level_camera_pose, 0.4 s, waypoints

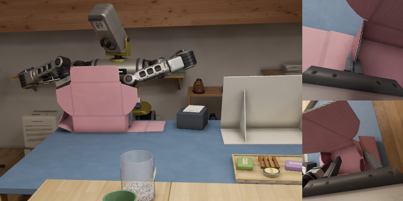R -377 406 1671, 29 79 -54, -91 40 10, 72. L -126 516 1639, -5 89 -46, -99 0 12, 2. Base. Camera 537, -1 24 97, 100 4 0
R406602668529579446409540510072 L469629660495589454401500512002 B500500500

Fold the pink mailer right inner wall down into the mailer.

R413609667505586449401512511072 L469631660495589455401500512000
